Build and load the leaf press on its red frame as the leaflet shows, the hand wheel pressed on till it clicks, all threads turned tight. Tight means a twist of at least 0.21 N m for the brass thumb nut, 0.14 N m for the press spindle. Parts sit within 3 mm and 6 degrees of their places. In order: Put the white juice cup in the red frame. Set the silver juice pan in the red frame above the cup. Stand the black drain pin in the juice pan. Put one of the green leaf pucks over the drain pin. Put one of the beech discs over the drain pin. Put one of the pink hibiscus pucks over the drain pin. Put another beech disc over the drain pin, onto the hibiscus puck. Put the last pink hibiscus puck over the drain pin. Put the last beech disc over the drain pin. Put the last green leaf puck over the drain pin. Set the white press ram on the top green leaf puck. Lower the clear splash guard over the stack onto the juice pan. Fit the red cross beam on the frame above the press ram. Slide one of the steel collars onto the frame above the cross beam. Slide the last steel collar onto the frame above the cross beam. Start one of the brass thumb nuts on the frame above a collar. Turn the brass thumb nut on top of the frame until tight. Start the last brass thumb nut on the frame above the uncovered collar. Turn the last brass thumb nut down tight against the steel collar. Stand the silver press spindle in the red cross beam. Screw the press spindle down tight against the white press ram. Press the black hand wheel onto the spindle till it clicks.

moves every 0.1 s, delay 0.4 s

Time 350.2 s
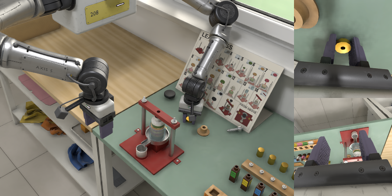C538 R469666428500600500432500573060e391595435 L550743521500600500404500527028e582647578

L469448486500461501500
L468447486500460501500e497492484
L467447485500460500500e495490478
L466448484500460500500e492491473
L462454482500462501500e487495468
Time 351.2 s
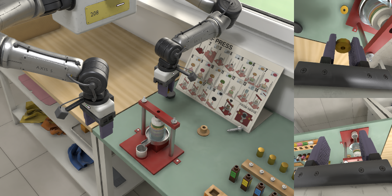C538 R469666428500600500432500573060e391595435 L519693508500600500443500418028e581637565

L491509496
hold
hold
hold
L500501500
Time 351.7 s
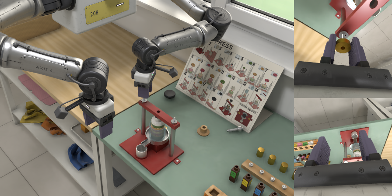C538 R469666428500600500432500573060e391595435 L501691500500600500471500404028e568642548

L500503500
L500506500
L500508500
L500508500
L500508500
L500506500
L500504500500504500500
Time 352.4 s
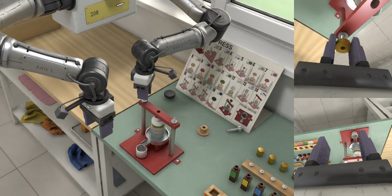C538 R469666428500600500432500573060e391595435 L501692500500600500471500404028e567643548

L500502500500524500500e502490496
L500501500500547500500
L500501500500559500500
R500500500 L500501500500561500500e502481493
L500501500500561500500
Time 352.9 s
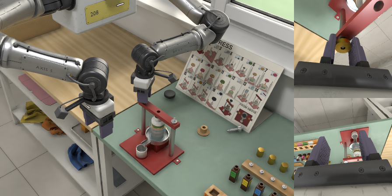C538 R469666428500600500432500573060e391595435 L501696500500600500469500405028e567645548

L500501500500561500500
L500501500500561500500e500483493
L500501500500561500500
L500501500500561500500
L500501500500561500500e499484494
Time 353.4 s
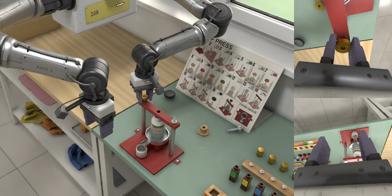C538 R469666428500600500432500573060e391595435 L501696500500600500403500475028e568635545

L500501500500561500500
L500501500500561500500
L500501500500561500500e498483494
L500501500500561500500
L500501500500560500500
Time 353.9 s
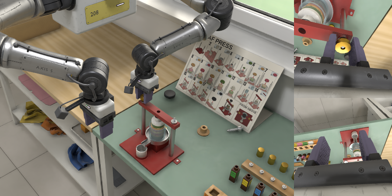C538 R469666428500600500432500573060e391595435 L501696500500600500435500576028e568627541

L500501500500561500500
L500501500500561500500
L500501500500561500500e495487494
L500501500500561500500
L500501500500561500500
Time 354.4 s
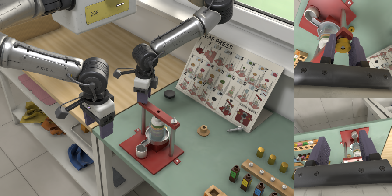C538 R469666428500600500432500573060e391595435 L501696500499600500539500592028e566619538

L500501500500561500500
L500501500499561500500e495489495
L500501500499561500500
L500501500500557500500
L500501500500536499500
